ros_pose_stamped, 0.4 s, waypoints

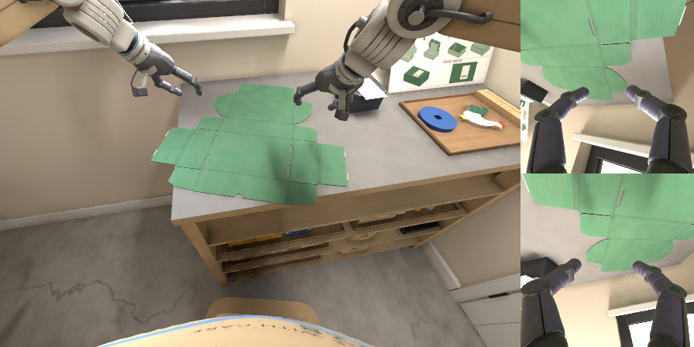R 581 -106 146, 52 19 -83, -7 98 18, 70, tips 0 -43 146, 0 43 147. L 616 232 146, 42 -33 -84, 26 94 -23, 50, tips 0 34 146, 0 -33 147. Base. Head 3 52. Camera 101 5 470, 61 4 -79, 6 -100 0
right_pose: {position: {x: 0.5806, y: -0.1059, z: 0.1462}, orientation: {x: -0.011, y: 0.958, z: 0.097, w: 0.270}}
right_gripper: {position: 0.0695}
right_thumb: {thumb_x: 0.0000, thumb_y: -0.0434, thumb_z: 0.1457}
right_index: {index_x: 0.0000, index_y: 0.0427, index_z: 0.1466}
left_pose: {position: {x: 0.6165, y: 0.2316, z: 0.1459}, orientation: {x: 0.101, y: 0.955, z: -0.148, w: 0.236}}
left_gripper: {position: 0.0499}
left_thumb: {thumb_x: 0.0000, thumb_y: 0.0339, thumb_z: 0.1459}
left_index: {index_x: 0.0000, index_y: -0.0326, index_z: 0.1468}
base: {forward: 0.0000, left: 0.0000, turn_left: 0.000}
head: {pan: 0.061, tilt: 0.907}

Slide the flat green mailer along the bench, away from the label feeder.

right_pose: {position: {x: 0.5805, y: -0.1061, z: 0.0759}, orientation: {x: -0.010, y: 0.958, z: 0.098, w: 0.270}}
right_gripper: {position: 0.0700}
right_index: {index_x: 0.0000, index_y: 0.0437, index_z: 0.1466}
left_pose: {position: {x: 0.6167, y: 0.2318, z: 0.0754}, orientation: {x: 0.101, y: 0.955, z: -0.148, w: 0.236}}
left_gripper: {position: 0.0501}
left_thumb: {thumb_x: 0.0000, thumb_y: 0.0343, thumb_z: 0.1463}
left_index: {index_x: 0.0000, index_y: -0.0329, index_z: 0.1468}
base: {forward: -0.0001, left: 0.0000, turn_left: 0.000}
